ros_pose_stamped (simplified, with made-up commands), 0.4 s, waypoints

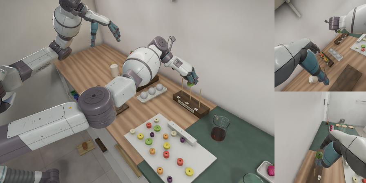R 1057 2 194, 45 12 -88, 25 -97 0, 30, tips 21 23 153, 22 93 155, 9 54 93. L 689 274 398, 0 0 -100, -100 0 0, 119, tips 21 14 152, 30 -130 154, 6 -130 154. Base. Camera 584 -700 756, 19 78 -60, 94 -32 -11
right_pose: {position: {x: 1.0573, y: 0.0020, z: 0.1941}, orientation: {x: -0.963, y: -0.120, z: -0.239, w: 0.030}}
right_gripper: {position: 0.0301}
right_thumb: {thumb_x: 0.0211, thumb_y: 0.0231, thumb_z: 0.1531}
right_index: {index_x: 0.0218, index_y: 0.0929, index_z: 0.1548}
right_middle: {middle_x: 0.0086, middle_y: 0.0543, middle_z: 0.0930}
left_pose: {position: {x: 0.6887, y: 0.2738, z: 0.3983}, orientation: {x: 0.707, y: -0.707, z: 0.000, w: 0.000}}
left_gripper: {position: 0.1190}
left_thumb: {thumb_x: 0.0215, thumb_y: 0.0137, thumb_z: 0.1519}
left_index: {index_x: 0.0299, index_y: -0.1296, index_z: 0.1536}
left_middle: {middle_x: 0.0058, middle_y: -0.1301, middle_z: 0.1545}
base: {forward: 0.0000, left: 0.0000, turn_left: 0.000}

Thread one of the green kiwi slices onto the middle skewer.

right_pose: {position: {x: 1.0589, y: 0.0000, z: 0.1926}, orientation: {x: -0.963, y: -0.119, z: -0.239, w: 0.030}}
right_gripper: {position: 0.0259}
right_thumb: {thumb_x: 0.0211, thumb_y: 0.0276, thumb_z: 0.1531}
right_index: {index_x: 0.0218, index_y: 0.0894, index_z: 0.1548}
right_middle: {middle_x: 0.0086, middle_y: 0.0543, middle_z: 0.0931}
left_pose: {position: {x: 0.6890, y: 0.2737, z: 0.3981}, orientation: {x: 0.707, y: -0.707, z: 0.000, w: 0.000}}
base: {forward: 0.0001, left: 0.0000, turn_left: 0.000}
